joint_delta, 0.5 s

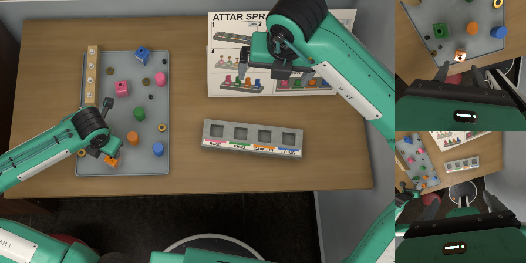R joints 143 15 -98 69 -42 112 -120, 490 -45 562, 0 1 -100, 0 -100 -1, 110. L joints 116 76 -111 129 98 -90 32, 420 354 134, -1 0 -100, -36 -93 0, 54. Torso joints 522. Base. Camera 101 60 1344, 32 3 -95, 11 -99 0

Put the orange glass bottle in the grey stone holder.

R500500500500500500500500 L462502486505459535503500 B500500500
